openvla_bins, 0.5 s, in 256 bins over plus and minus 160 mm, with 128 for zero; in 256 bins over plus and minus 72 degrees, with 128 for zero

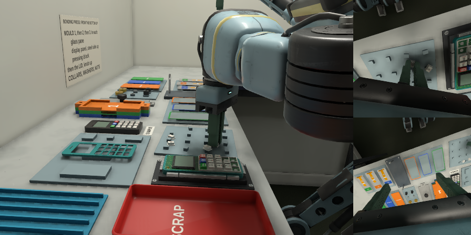R 132 -344 850, -2 95 30, -15 30 -94, 110. L 83 47 607, -2 95 31, -53 25 -81, 9. Base. Camera 250, 2 -95 -31

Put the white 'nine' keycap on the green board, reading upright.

128 128 128 128 128 128 255 129 113 117 127 135 131 14 128 128 128
